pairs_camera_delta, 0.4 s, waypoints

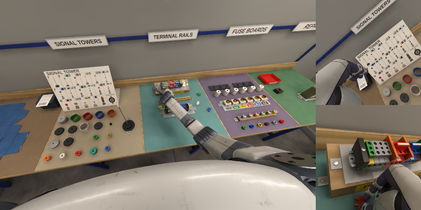R 46 -72 886, -26 30 92, 51 -76 40, 0, tips 14 38 124, 16 56 126, 6 43 75, -9 40 66, -21 39 60. L -549 -38 250, 0 58 81, 15 80 -58, 96, tips 15 12 123, 21 -106 124, 4 -106 125, -13 -107 122, -28 -104 102. Base. Head -9 54. Camera 703, 0 -58 -81

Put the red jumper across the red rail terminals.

R: position x=-33 y=+9 z=-1 rotation rx=-0.3 ry=+0.1 rz=-0.1 grip=+4 thumb thumb_x=+0 thumb_y=-8 thumb_z=+2 index index_x=+0 index_y=+0 index_z=+0 middle middle_x=+0 middle_y=+0 middle_z=-1 ring ring_x=+0 ring_y=+0 ring_z=+0 little little_x=+0 little_y=+0 little_z=-1 | L: position x=+0 y=-1 z=+1 | base forward=+0 left=+0 turn_left=+0.0 | head pan=+0.1 tilt=+0.0
